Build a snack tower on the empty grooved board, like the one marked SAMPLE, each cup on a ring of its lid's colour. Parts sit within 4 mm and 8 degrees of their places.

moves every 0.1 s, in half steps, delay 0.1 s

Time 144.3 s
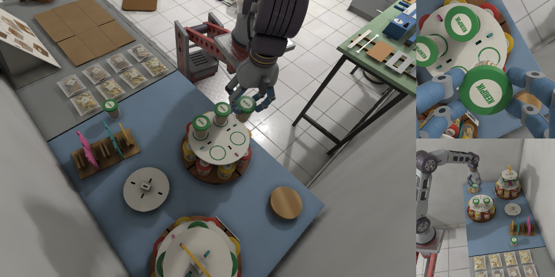C560 R536618343499600501599501515041t519472646i518529646m482528646r482472646e553519430

R505522495
hold
hold
R500500500500502500500
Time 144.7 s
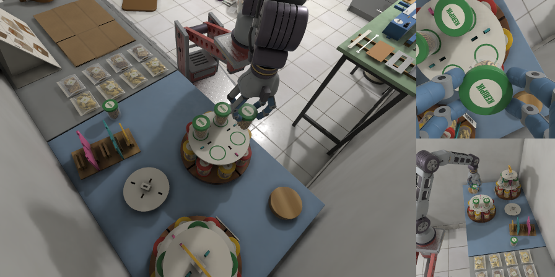C560 R537622341499600500599501515041t519472646i518529646m482528646r482472646e553520427

R500500500
hold
R500512500
R500534500
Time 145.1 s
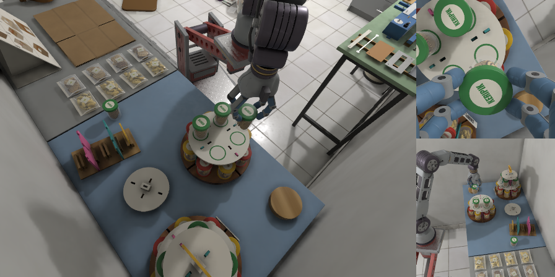C560 R537623341499600500599501514041t519472646i518529646m482528646r482472646e553520427

R500558500
R500572500
R500574500
R500560500
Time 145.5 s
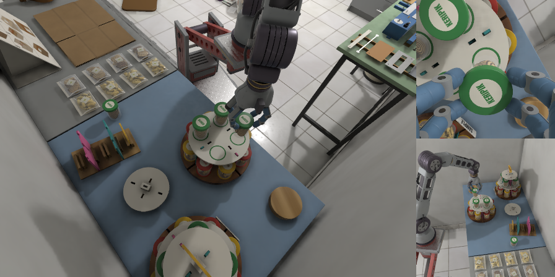C560 R537633341499600500599501514041t519472646i518529646m482528646r482472646e552523422

R500544500
R500528500
R500516500
R500506500
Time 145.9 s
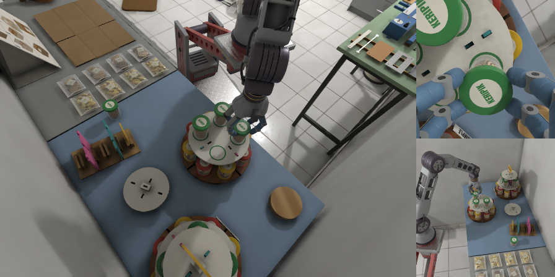C560 R537643341499600500599501514041t519472646i518529646m482528646r482472646e552525418

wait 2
Rt500504499i500493498m500493498r500507498
Rt500501500i500499500m500499500r500501500
Rt500499500i500501500m500501500r500499500
hold
Rt500499500i500501500m500501500r500499500
Rt500499500m500501500
Rt500495500i500504500m500505500r500496500
Ri500504500m500504500r500495500
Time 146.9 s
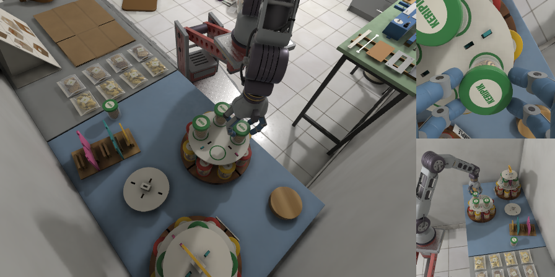C560 R537644341499600500599501514046t519470646i518531646m482530646r482470646e552526418

Rt500497500i500503500r500496500
hold
R500486500t499500500m500501500
R498458500
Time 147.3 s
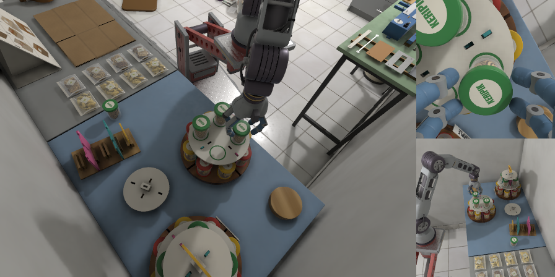C560 R537644341499600500599501514053t519466646i518535646m482534646r482466646e552526418

R481440507
R450438516t500499500
R420456528
R401482533
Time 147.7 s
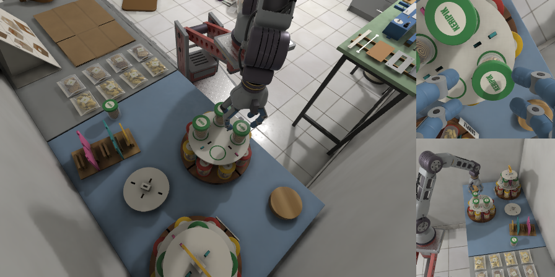C560 R533634343499600500599501514053t518466646i518535646m482534646r482465646e551522423

R396506536
R393518535
R394522537
R391524535
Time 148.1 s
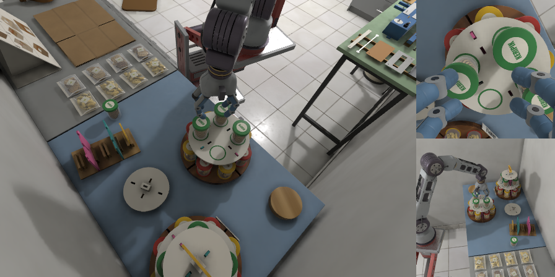C560 R512633350500600500599500514054t518465646i518535646m482534646r482465646e543522426

R394522537500498502500
R393522535
R394520537
R393522535
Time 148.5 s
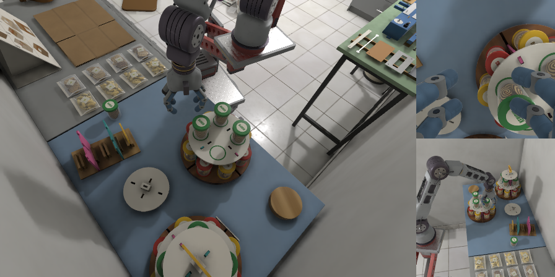C560 R493637357500600500599500515054t518465646i518535646m482534646r482465646e533525426

R394522537
R393522535
R394522537
R394524537
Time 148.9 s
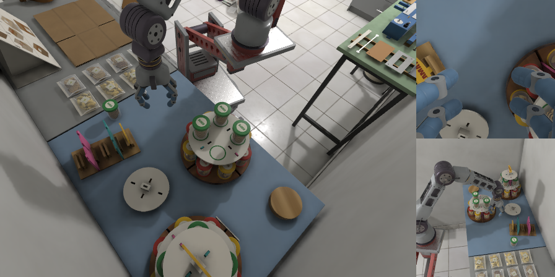C560 R468642365500600500599500515054t518465646i518535646m482534646r482465646e521529426

R394522537
R393522535
R394524537
R396528536
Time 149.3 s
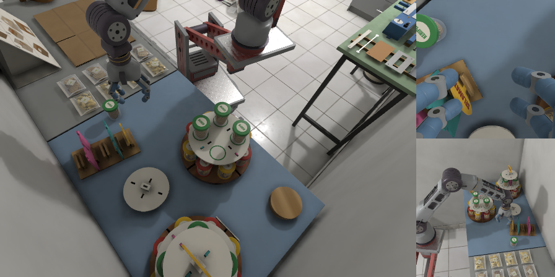C560 R446647373500600500599500515054t518465646i518535646m482534646r482465646e508536427

R401536533
R409552531
R428562524
R454566515
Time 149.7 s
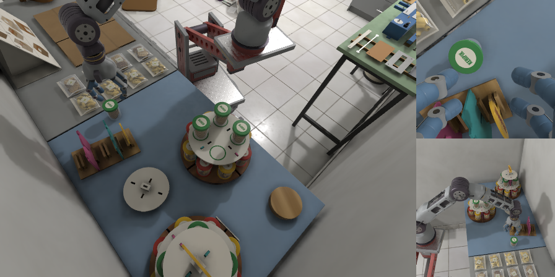C560 R425654380500600500599500515054t518465646i518535646m482534646r482465646e495547427

R479552507
R492526502
hold
hold
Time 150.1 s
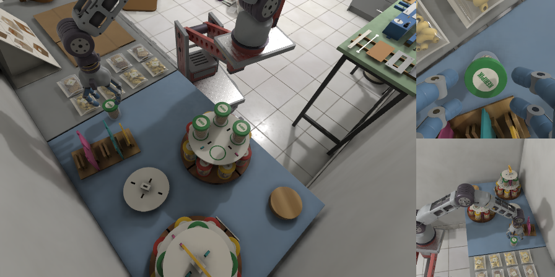C560 R419665382500600500599500515054t518465646i518535646m482534646r482465646e488554426

hold
R502518500
R500536500
R500546500
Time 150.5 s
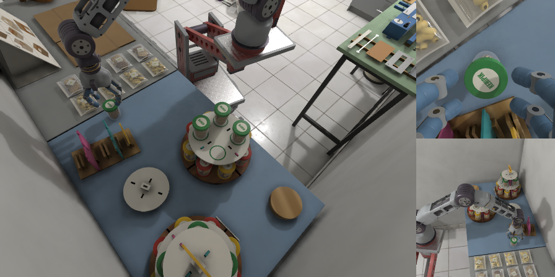C560 R419667382500600500599500515054t518465646i518535646m482534646r482465646e488554426

R500538500
R500524500
R500510500
hold
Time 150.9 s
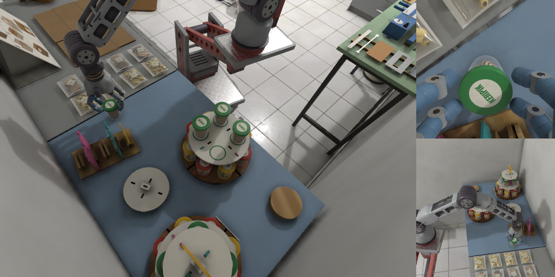C560 R419673382500600500599500515054t518465646i518535646m482534646r482465646e486558425

hold
Rt500503500i500497500m500497500r500503500
Rt500505500i500495500m500495500r500505500
hold
Rt500504500i500496500m500495500r500505500
Rt500504500i500496500m500495500r500505500
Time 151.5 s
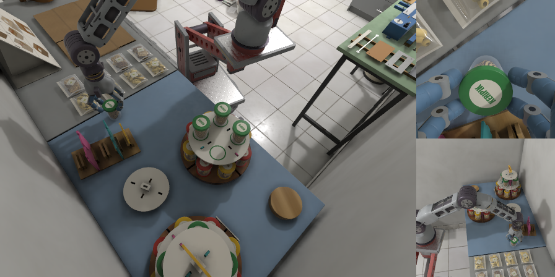C560 R419673382500600500599500515045t518469646i518530646m482530646r482470646e486558425

Rt500499500i500499500m500501500r500501500
Rt500503499i500495499m500495499r500505499
Rt500507498i500489497m500488497r500511497
Rt500511497i500485496m500484496r500515496
Rt500510498r500515496
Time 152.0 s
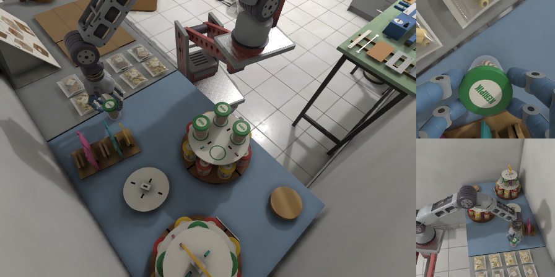C560 R419673382500600500599500515044t518470646i518529646m482529646r482471646e486558425

R500486500
R500464500
R509438496
R524420488
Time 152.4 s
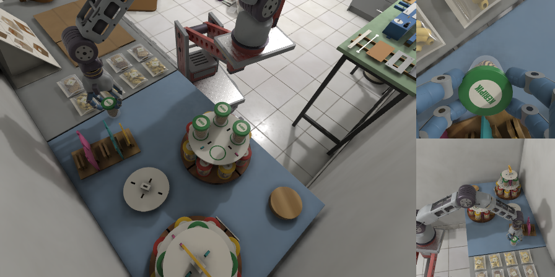C560 R419669382500600500599500515041t519471646i518528646m482528646r482472646e487556425

R546414476
R566424465500502498500
R582438455500504498500
R587448454500504500500
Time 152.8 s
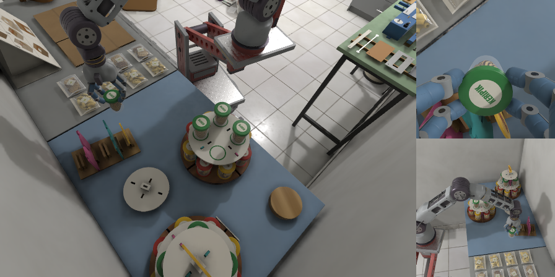C560 R430652376500600500599500514041t519471646i518528646m482528646r482472646e496546426

R591454453500504500500
R593456450
R593458450500504498500
R593458450500504498500
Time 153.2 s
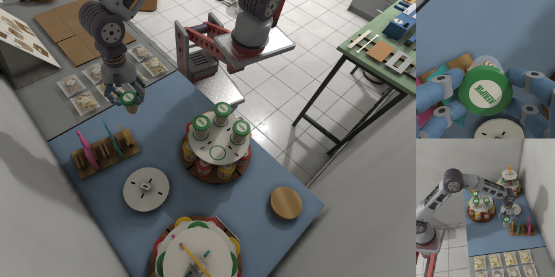C560 R449643366499600500599501512041t519471646i518528646m482528646r482472646e509537425

R593458450500504498500
R593458450500504500500
R593456450502504500500
R593456450
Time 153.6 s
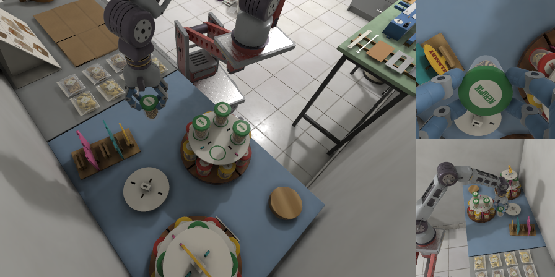C560 R468634356499600500600501509041t519471646i518528646m482528646r482472646e520531423

R591458451500504498500
R591458451
R593458450500504498500
R593456450500504500500
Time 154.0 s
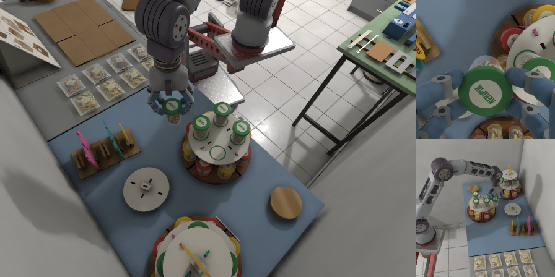C560 R487625345499600500600501506041t519471646i518528646m482528646r482472646e530528422

R593458450500504500500
R593462450500504498500
R593472450500504498500
R593488450500504498500
